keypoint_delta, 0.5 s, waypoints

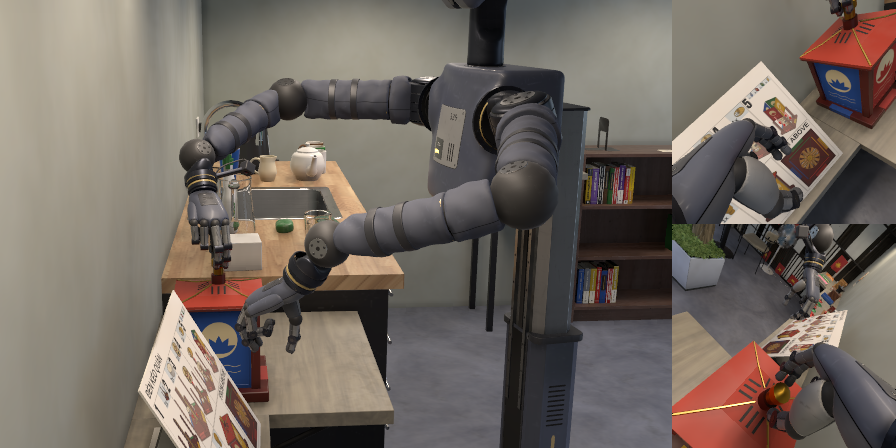R -227 468 1641, 2 100 -6, 33 -7 -94, 35, tips 15 22 125, 24 72 125, 7 72 126, -9 40 64, -21 38 58. L -98 531 1353, 3 99 13, 97 0 -26, 44, tips 15 -17 124, 23 -76 126, 6 -77 126, -10 -40 66, -22 -39 59. Base. Camera 735, 0 23 97, 100 -1 0

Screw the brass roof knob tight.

R496500495501497471514501542t501510499i499494500m500492499r500500501l500500501 L500500499495501502504501500t500500500i500500500m500500500r500499499l500500500 B500500500
